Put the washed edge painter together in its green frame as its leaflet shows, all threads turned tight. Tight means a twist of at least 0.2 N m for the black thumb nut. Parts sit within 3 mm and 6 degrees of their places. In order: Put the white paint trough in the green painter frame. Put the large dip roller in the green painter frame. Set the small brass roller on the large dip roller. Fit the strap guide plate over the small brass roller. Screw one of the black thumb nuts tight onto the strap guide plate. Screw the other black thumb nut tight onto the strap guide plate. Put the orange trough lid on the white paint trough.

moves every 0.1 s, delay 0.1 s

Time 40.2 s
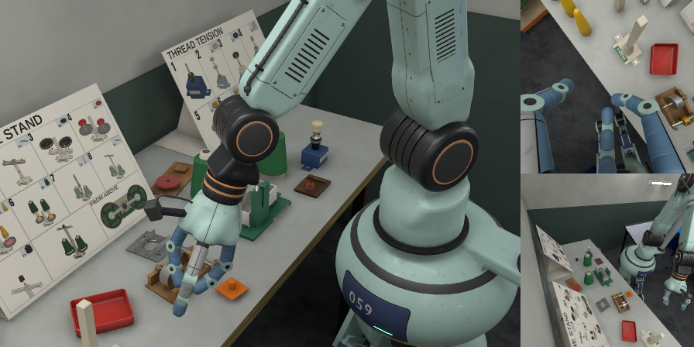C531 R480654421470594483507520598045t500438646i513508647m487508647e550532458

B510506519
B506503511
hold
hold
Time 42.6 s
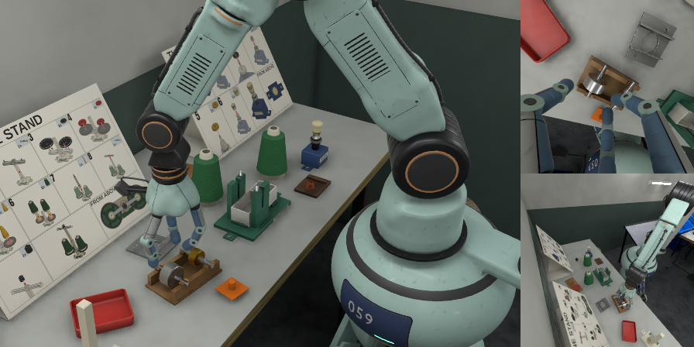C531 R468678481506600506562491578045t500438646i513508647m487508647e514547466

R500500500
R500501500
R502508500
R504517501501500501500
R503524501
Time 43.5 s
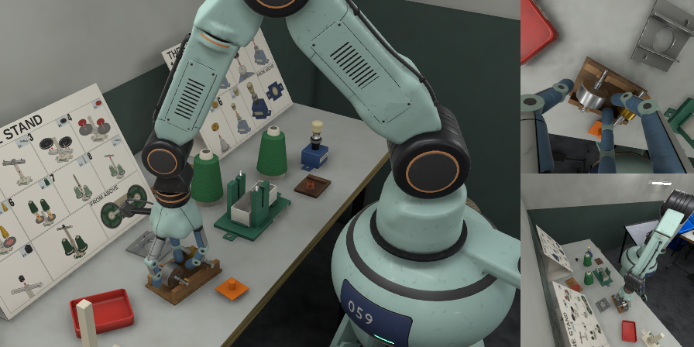C531 R469691481505600507562491578045t500438646i513508647m487508647e506553466

hold
R500500500
hold
Rt500515501i494496499m506496499
Rt500518500
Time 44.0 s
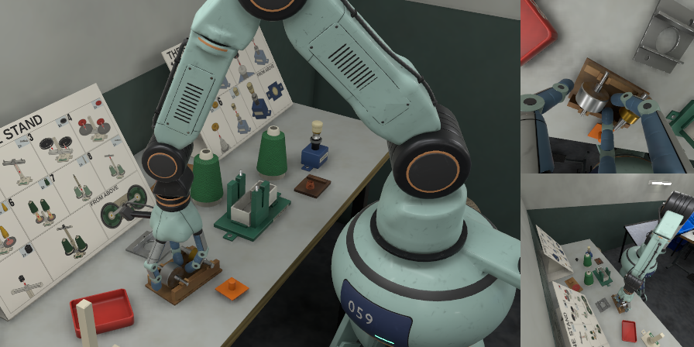C531 R469691481505600507562491578042t500441647i512507647m488507647e506554466

Rt500517500i493496498m506496498
Rt500516499i493496497m506497498
Rt500517498i493494497m507495497
Rt500519497i494494497m507494497
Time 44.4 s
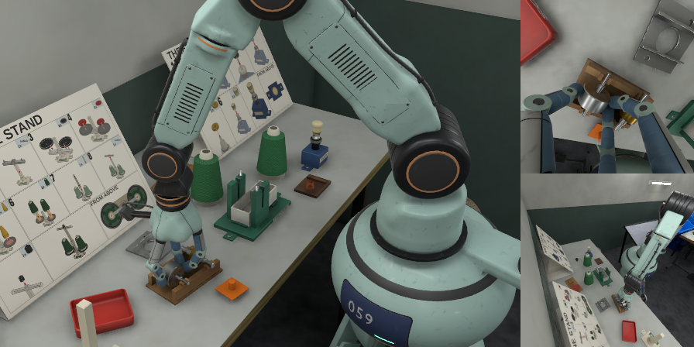C531 R469691481505600507562491578028t500453647i507507646m493507646e506553466

Rt500519496m507491495
Rm507489494
Rt500519496m506487494
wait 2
R500487500
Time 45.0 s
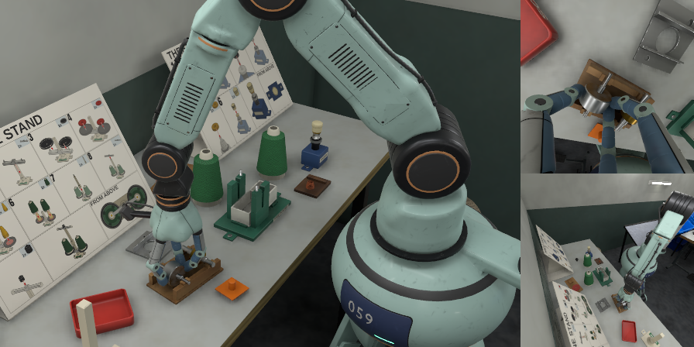C531 R469691481505600507562491578028t500454647i507508647m493507647e506553466

R501472502500500501500
R504458512499499507500
R508450524498498513500
R513454535500497518500
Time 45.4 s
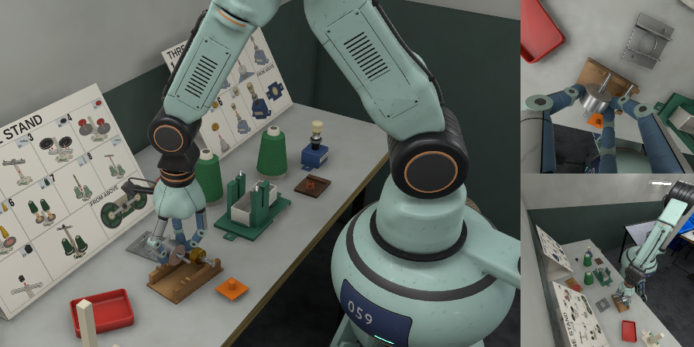C531 R470675486495600505562499579028t500454647i507508647m493507647e521542468

R517463542504497519500
R522471548507498515500
R526476551508498509500
R531482553506497501500
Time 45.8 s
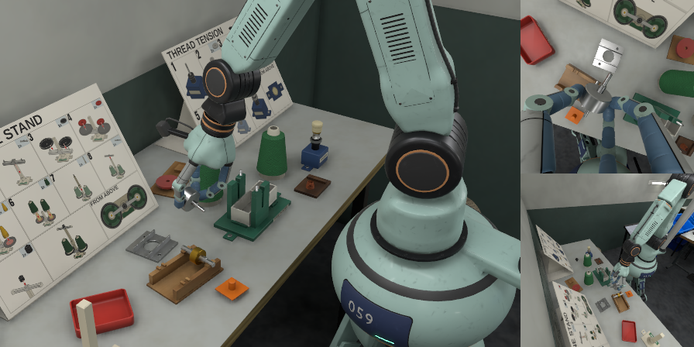C531 R478661506471595510557508581028t500455647i507508647m493507647e540533471

R534487553503497495500
R537493552494496490500
R540498550486496486500
R538511544484496488500
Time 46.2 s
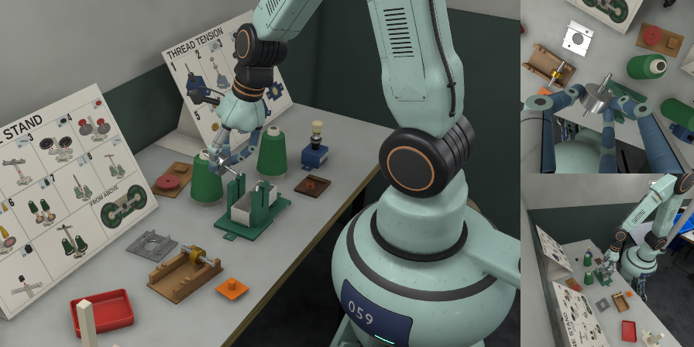C531 R494657528482598501554509584028t500455647i507508647m493507647e542533480

R533525535486497492500
R521533520492498496500
R508531507
R502519500500500499500
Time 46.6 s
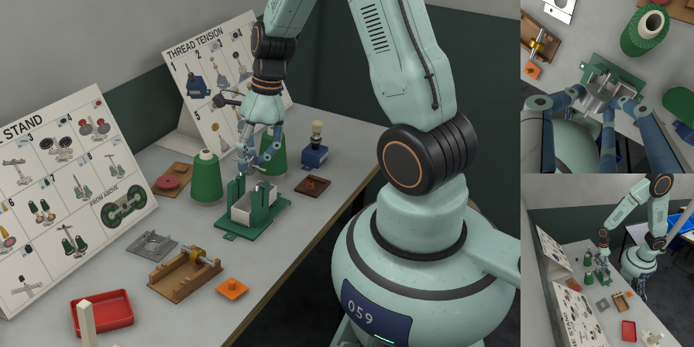C531 R503669537489599487552516584028t500455647i507508647m493507647e535540498

R501507499
R500501500
hold
hold
hold
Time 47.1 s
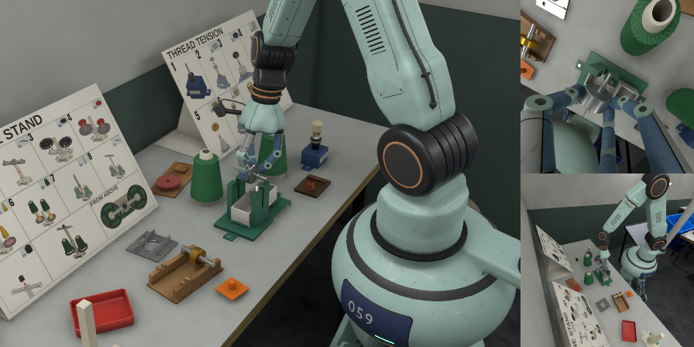C531 R503671537490599488552516584028t500455647i507508647m493507647e534540499

R500500499
R499500497501500501500
R499500495501499501500
R499501494501498501500
R500502495
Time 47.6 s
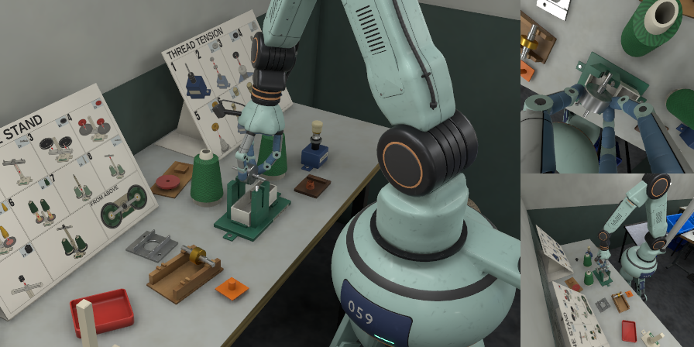C531 R503671536489599489551515585028t500455647i507508647m493507647e534540497

R500503498500500501500
R500504500
R500505500
R500505500
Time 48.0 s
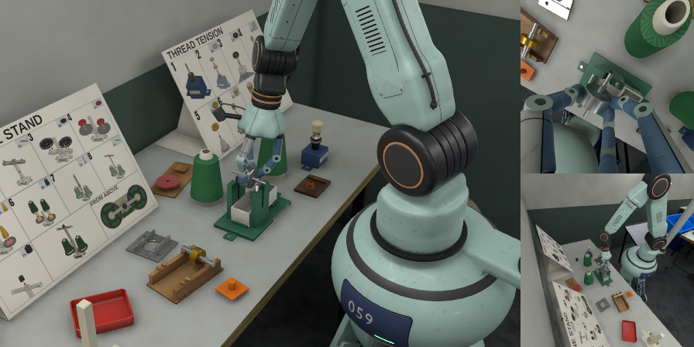C531 R503673535488599489550516585028t500455647i507508647m493507647e533540498

R500505500
R501505500
R501505500
R500505500
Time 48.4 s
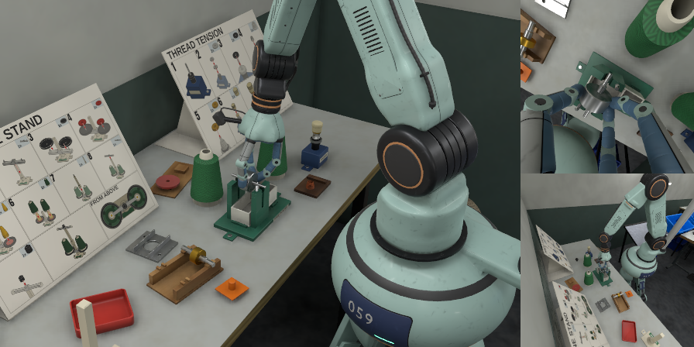C531 R503675535488599489550516585028t500455647i507508647m493507647e532542500

R500505500
R500505500
R500505500
R501505500
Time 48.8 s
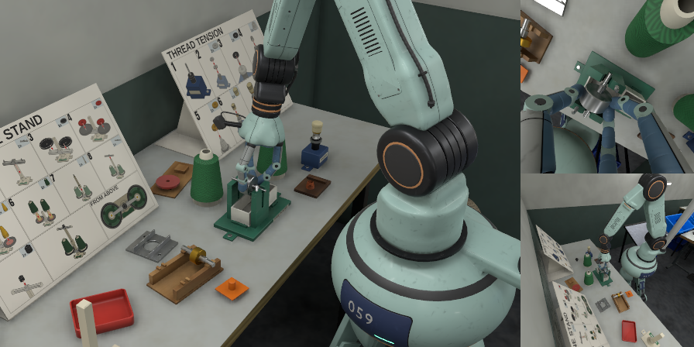C531 R503677535488599489550516585028t500455647i507508647m493507647e530543501

R501505500
R500505500
R500505500
R500505500
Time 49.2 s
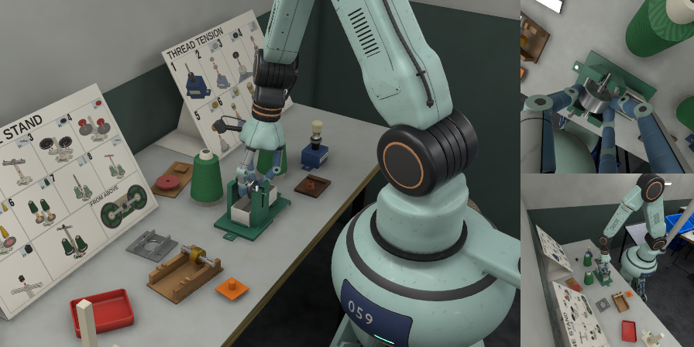C531 R503680535488599489550516585028t500455647i507508647m493507647e529544503

R500506500
R500505500
R500505500
R501505500
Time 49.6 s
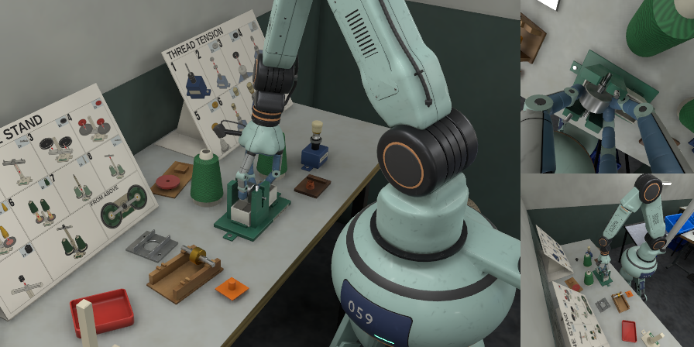C531 R503682535488599488550516585028t500455647i507508647m493507647e528545504

R501505500
R500505500
R500505500
R501505500
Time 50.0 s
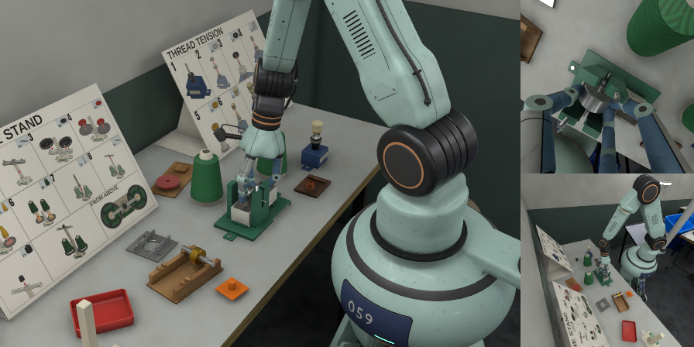C531 R503684535488599488550516585028t500454647i507508647m493507647e527547506

R501505500
R500505500
R500506500
R501504500
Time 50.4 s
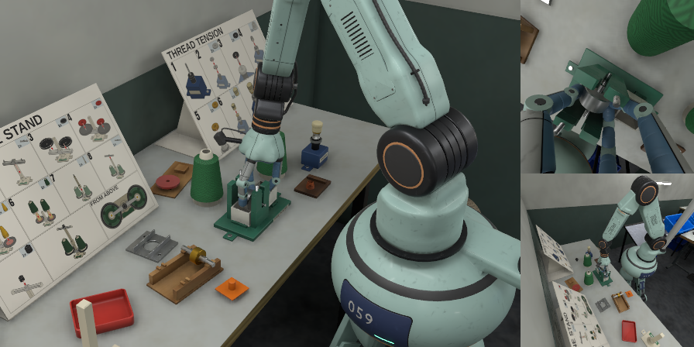C531 R503687535487599488550516585027t500454647i507508647m493507647e526548507

R501502500
R500500500t500507499
hold
hold
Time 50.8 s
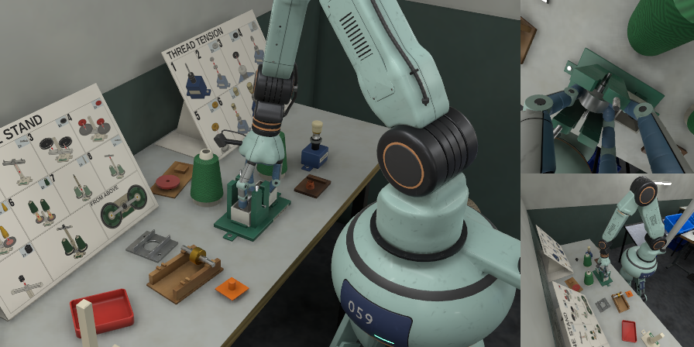C531 R503687535487599488550516585028t500453647i507507647m493506646e526548507

Rt500510499i495495497m506489495
Rm505490495
Rt500510499
R500500500t500486500i505503500m495503500
Rt500484499
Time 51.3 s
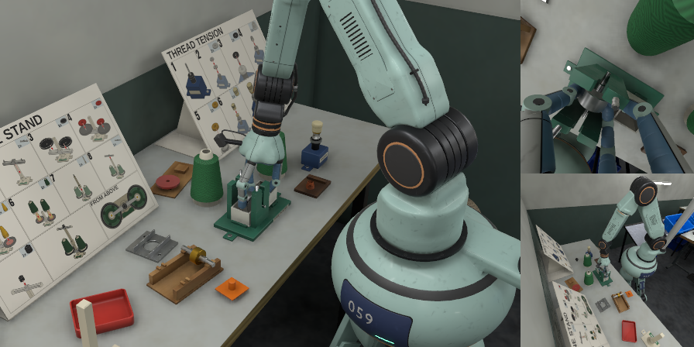C531 R503687535487599488550516585029t500451647i507506646m493505646e526548507

Rt500484499
Rt500492499i504502500m495502500
Rt500501500i501500500m494502500
Rt500504500i499499500m492502501
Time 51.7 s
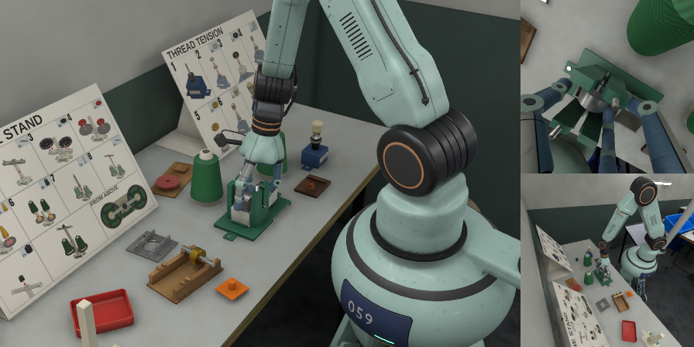C531 R503687535487599488550516585045t500436646i512509646m491508644e526548507

Rt500505500m491502503
Ri498499500m493500503
Rm496499502
Rm498497502
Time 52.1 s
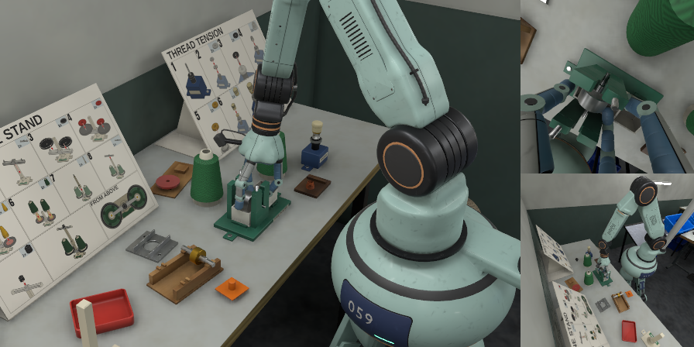C531 R503687535487599489550516585041t500440646i510508646m489508645e526548507

Rm500496501
Rm502496501
Rm501497501
Rm498499502
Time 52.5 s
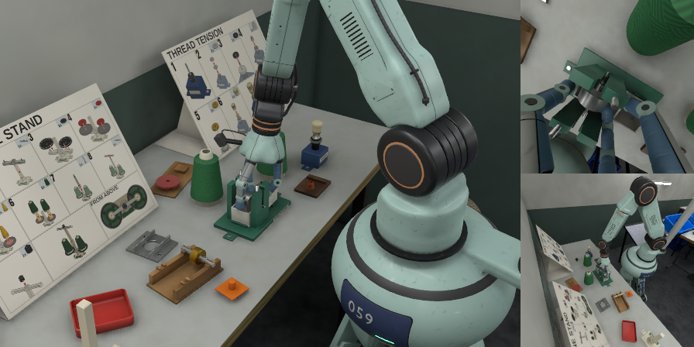C531 R503687535487599488550516585039t500440646i510508646m491506646e526548507

Rm496501502
Rm493503502
Rm493503501
R500501501m494503500
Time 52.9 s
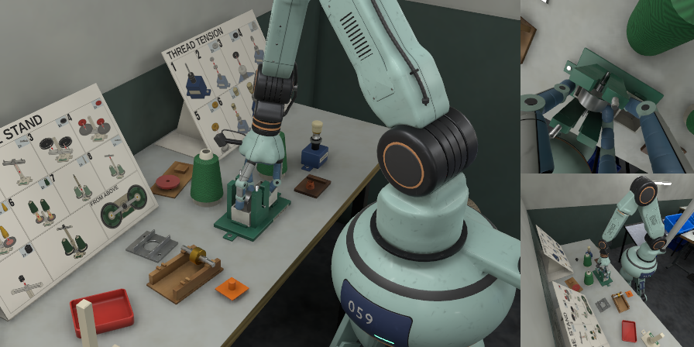C531 R503687535487599488550516585040t500440646i510508646m490507646e526548507

R501500503m494503500
R502495504m493504501
R501483503m493504503
R497470498501501500500m498502502
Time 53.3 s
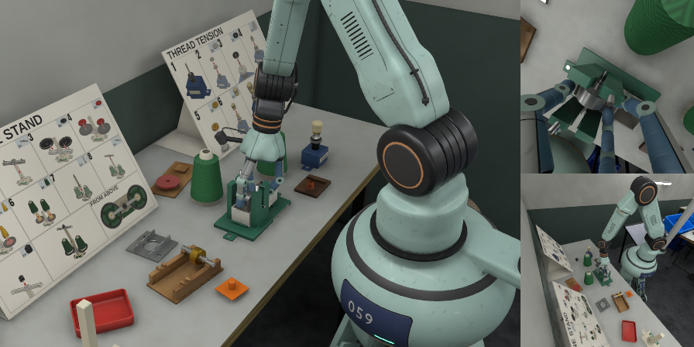C531 R503684536487599488550516585044t500441646i510508646m484510646e528546506

R491459490503501500500t500501500i501500500m502498501
R482460479507502500500i501499500m504497499
R471472465513504502500i502499500m505494499
R465483455513506503500m503497499
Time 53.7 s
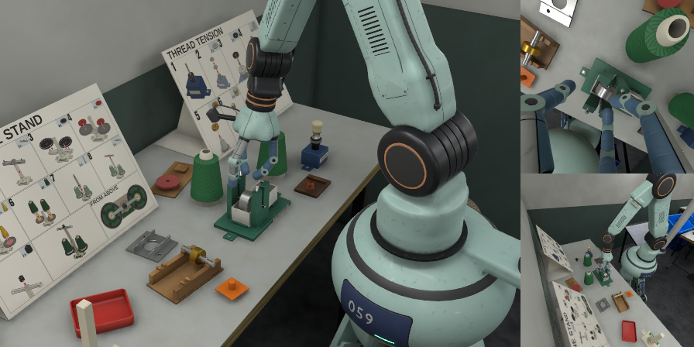C531 R496669528486599501553507584042t500441646i511507646m487508647e534537487

R465490450507506503500
R468496449500506499500t500501500
R472501450496505492500
R477509453496504487500
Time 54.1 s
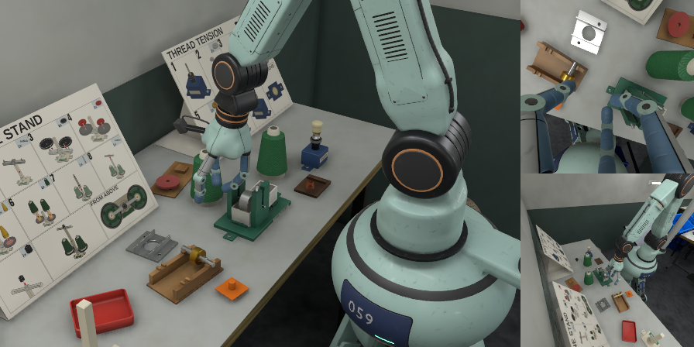C531 R483666506490599507560500580040t500442646i512507646m489506646e533536474

R482521457498504486500
R487529468499503489500
R494530484
R499524496
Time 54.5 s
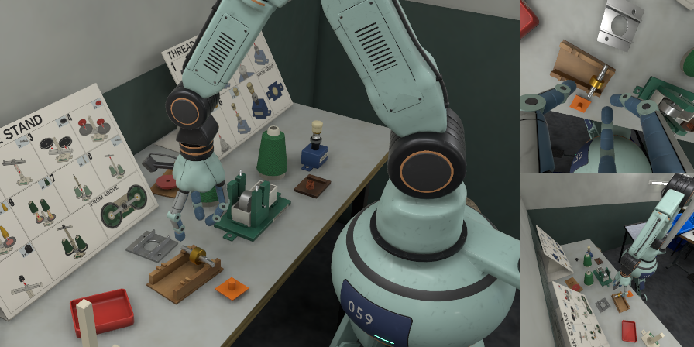C531 R478677493506600507563490577040t500442646i512507646m489506646e519543471

R501511501
R501503501
hold
hold
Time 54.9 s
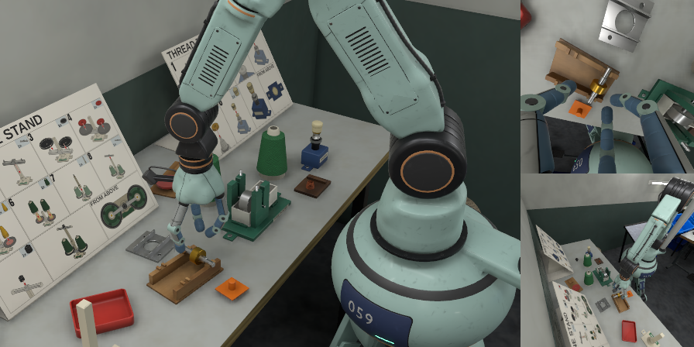C531 R478680493505600507563491577040t500442646i512507646m489506646e517544471

R502509501
R504518502
R503522502
R501521500
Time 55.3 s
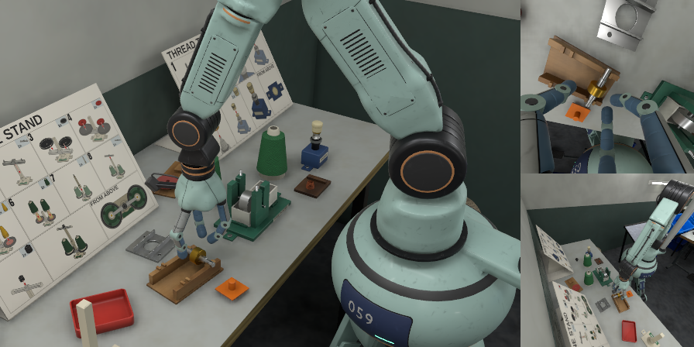C531 R479686494505600506563492577040t500442646i512507646m489506646e513548473

R500517499
R500512499
R500506499
hold
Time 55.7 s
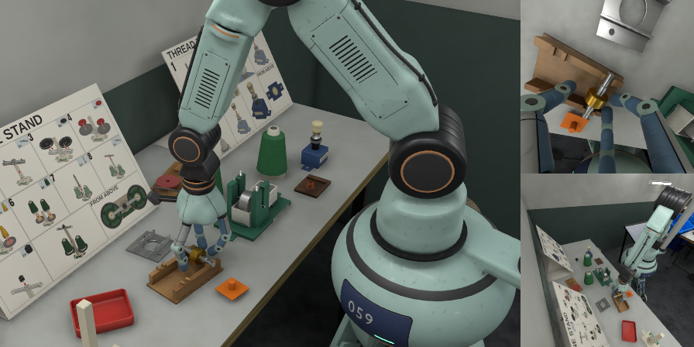C531 R479692493505600506563492577040t500442646i512507646m489506646e509551473

R500500500
hold
Rt500515500i493496498m507496498
hold
Rt500514500
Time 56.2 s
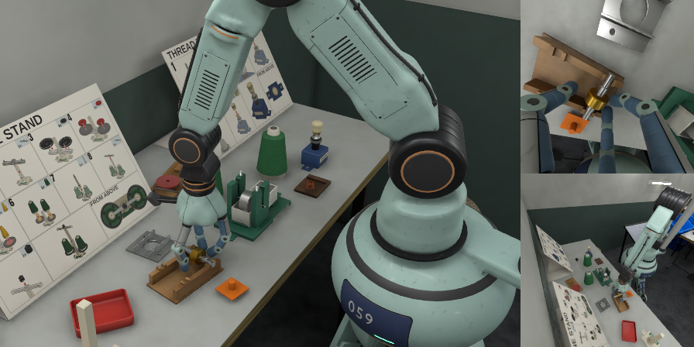C531 R479692493505600506563492577027t500453647i508505645m493504645e509551473

Rt500511501i494496498
Rt500511501i496498499m503499499
Rt500511500
Rt500513499
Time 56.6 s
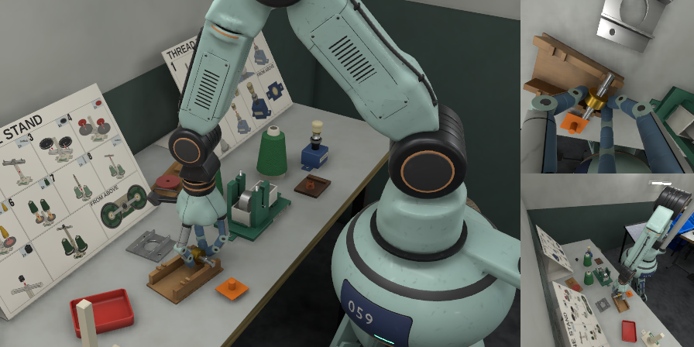C531 R479692493505600506563492577020t500461648i506505646m493504646e509551473

Rt500512498i496496496
Ri495494495m504497497
Ri494491495m507494496
Ri494488494m508492494
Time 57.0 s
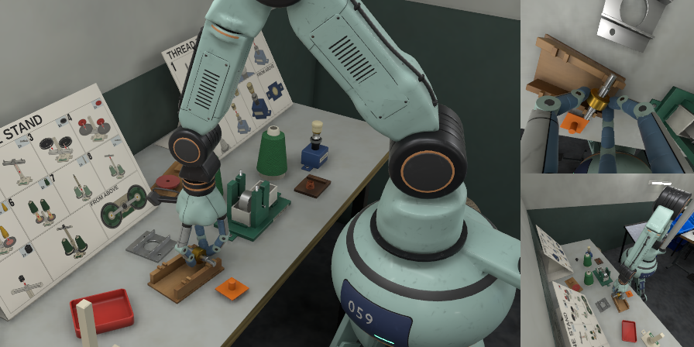C531 R479692493505600506563492577019t500464648i506506646m494505646e509551473

Ri494487494m507491494
Rm507490494
hold
hold
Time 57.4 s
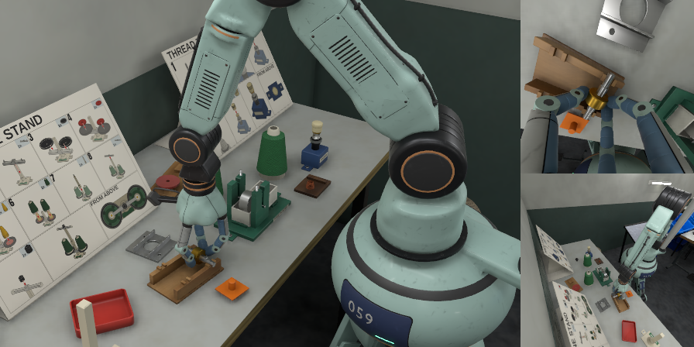C531 R479692493505600506563492577019t500461649i507503645m494502645e509551473

hold
R500487500
R500472501
R501455502502500501500
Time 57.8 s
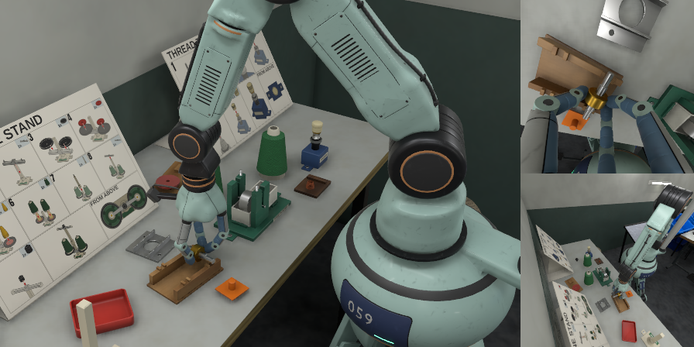C531 R479686494505600507563492578019t500461649i507502645m494502644e513547473

R502445506504499503500
R508445519507497511500
R515451534508496518500
R520463542507496515500
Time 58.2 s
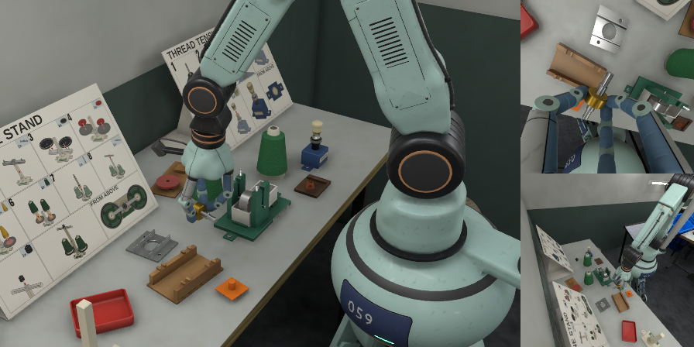C531 R482663502489598515561495579019t500461649i507502645m494502644e537534469

R521474542508496508500
R518485535510497497500
R517493527513499486500
R518498525517502477500
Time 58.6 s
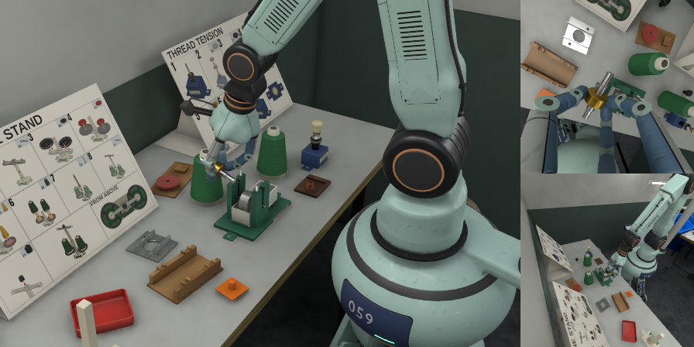C531 R491656517489596527557483580019t500460649i507502645m494501644e545531469

R519501526522503474500
R520513526524503474500
R520526525524502476500
R513532516516501485500
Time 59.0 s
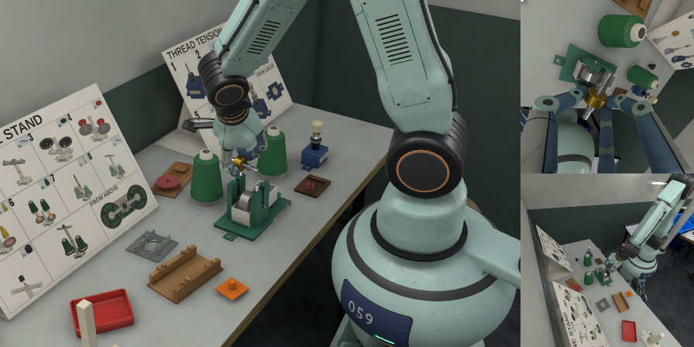C531 R500660530523579557546439565019t500460649i507502645m494501644e527538472

R505531506507500494500
R502520500
R500507499501500500500
hold
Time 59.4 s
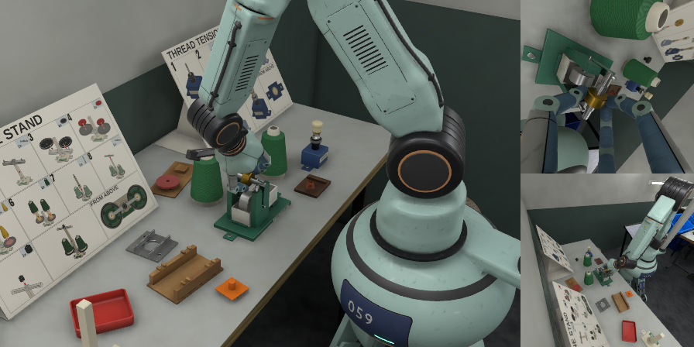C531 R501668532527573562543433560019t500460649i507502645m494501644e517545474

R500500500
hold
R500500502501500501500
R500500504501500502500
R501501506502500503500
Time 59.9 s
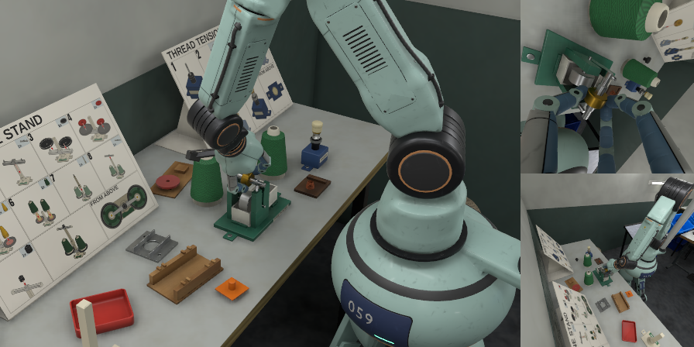C531 R501668533526573563544433560019t500460649i507502645m494501644e517545475

R501501506502499503500
R500501504
R500501501501500501500
R500502500
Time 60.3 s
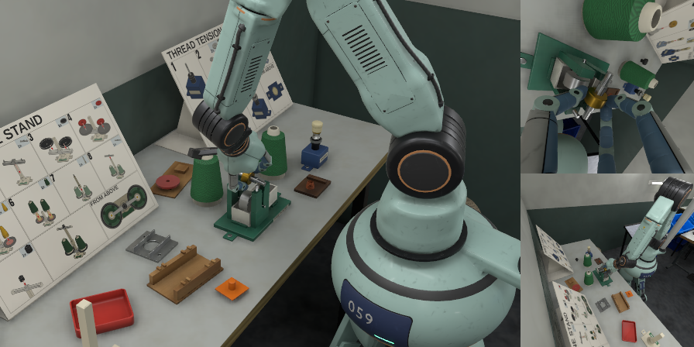C531 R501669535523573565546433559019t500460649i507502645m494501644e517545475

hold
R499502500
R500504500
R500504500
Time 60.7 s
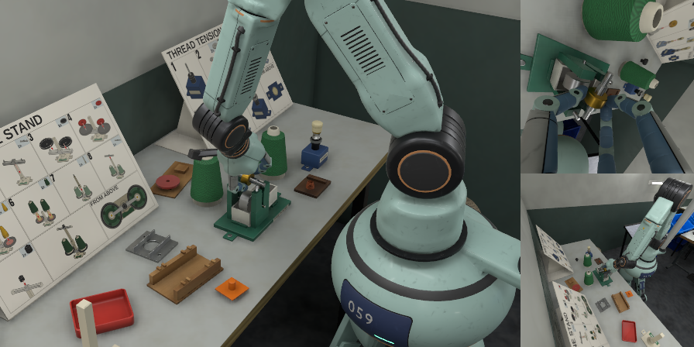C531 R501670535523572565546433558019t500460649i507502645m494501644e516546476

R501503499
hold
R502501499
R502501499499500499500
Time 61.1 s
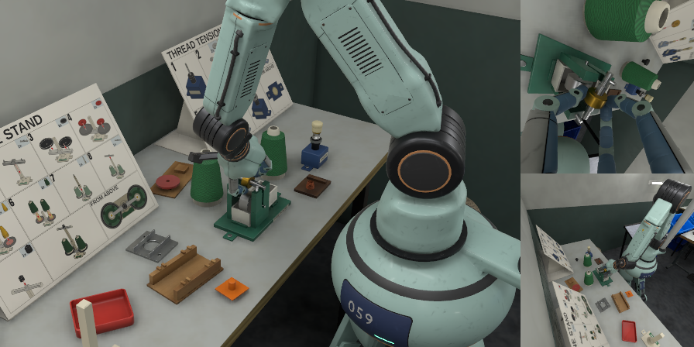C531 R501671535523572565546433558019t500460649i507502645m494501644e515546476

R501503499
R499504500498500497500
R497503501496500493500
R497503502495500493500
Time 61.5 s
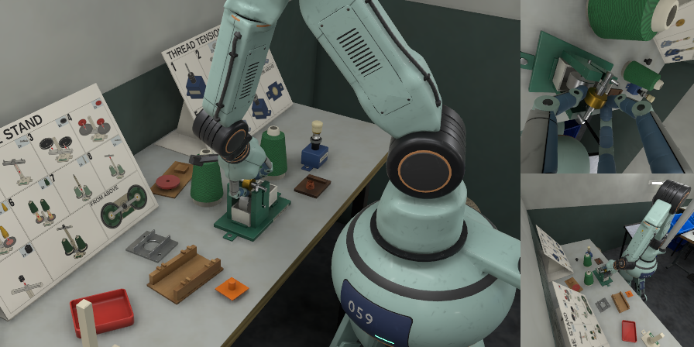C531 R501673534526573563543433560019t500460649i507502645m494501644e513548477

R499505501
R500504501m503501499
R500499501t500509498i495492495
hold
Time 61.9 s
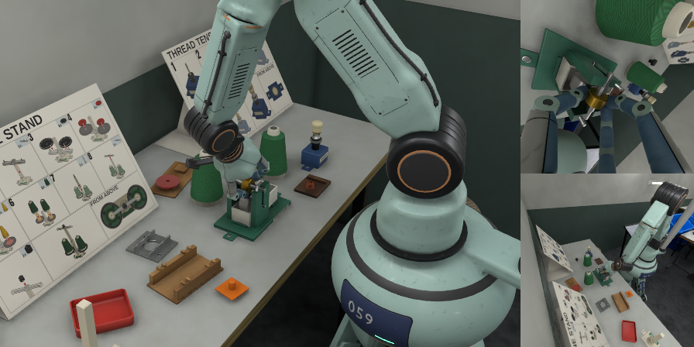C531 R501673534529574560540433563019t500461649i507503645m494503645e512548478

Rm503500499
Ri495492496
hold
hold
hold
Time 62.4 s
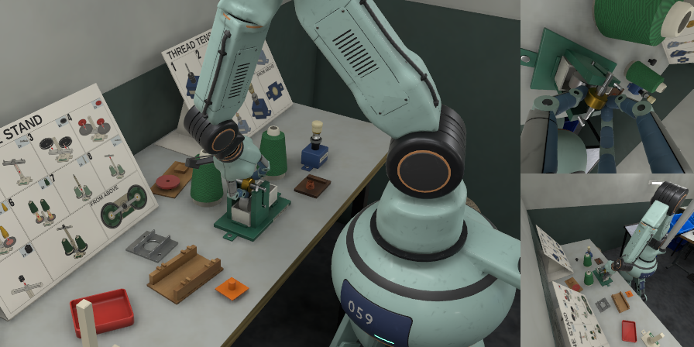C531 R501673535530574561540433562020t500460649i507502645m494503645e512548477

R500501501
R500501501500499499500
R500502501
R500503501
R501503501
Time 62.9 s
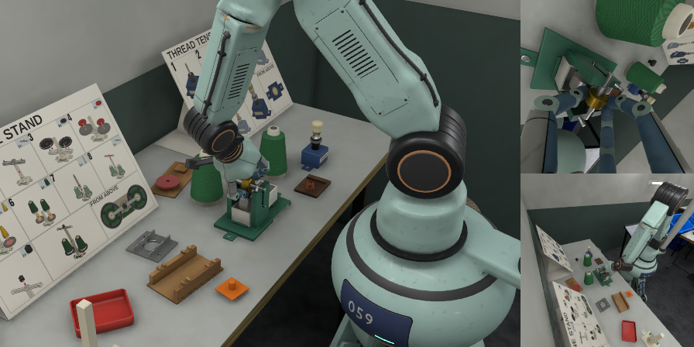C531 R501674534529574561539433563019t500461648i506503645m494504645e512549478

R501503501
Ri495490495
Rt500507499
hold
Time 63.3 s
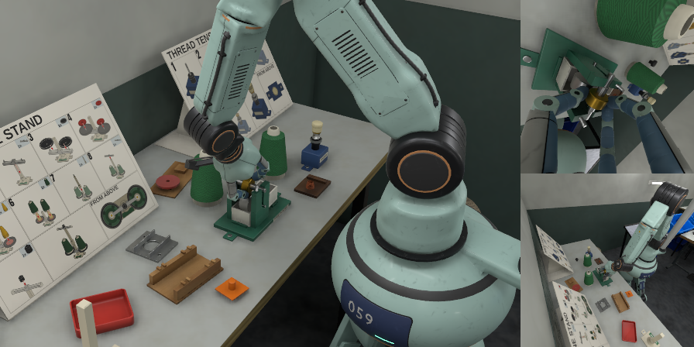C531 R501674534529574560539433563019t500462648i506504646m494504646e512549478

hold
hold
R501502501500501499500
hold
hold
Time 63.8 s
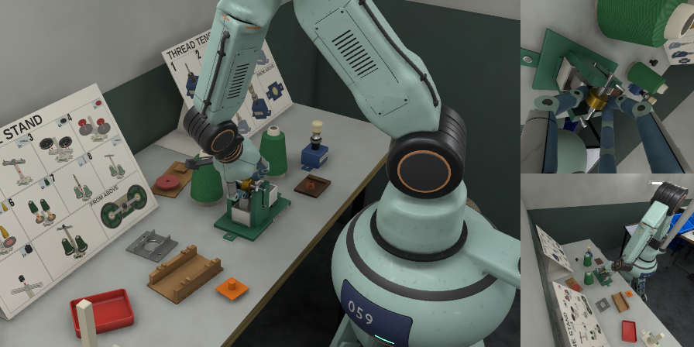C531 R501674534530574560540433563019t500462648i506503646m494504646e512549478

hold
R501503501
hold
R501503502
hold
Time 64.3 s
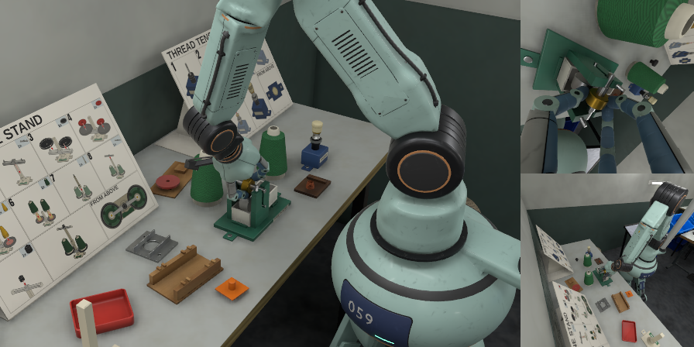C531 R501674534530575560540434563019t500462648i506504646m494504646e512549478

Rt500505499
hold
hold
R500500500500500500500
hold
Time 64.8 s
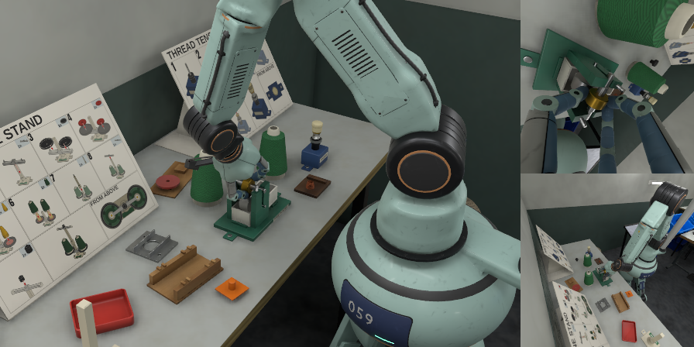C531 R501674534530575559540434563020t500461648i506504646m494504646e512548478

hold
hold
hold
Rt500483501i505503500m494503501
